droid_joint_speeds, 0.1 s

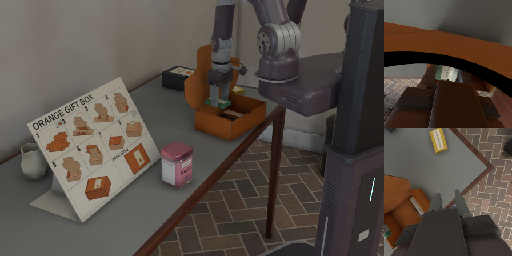R joints -10 12 51 101 24 -10 -8, 444 -135 942, 41 1 -91, -10 -99 -5, 34. L joints -5 33 27 112 0 8 23, 377 163 898, 1 0 -100, 32 -95 0, 51. Torso joints 780. Base. Camera -974 1167 1579, 76 -49 -43, -55 -84 0

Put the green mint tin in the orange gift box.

[0.00, 0.01, -0.01, -0.01, 0.00, 0.00, -0.01, 0.64, 0.02, 0.32, 0.07, -0.25, 0.01, -0.14, -0.03, 0.50, 0.000, 0.000, 0.000, 0.00]
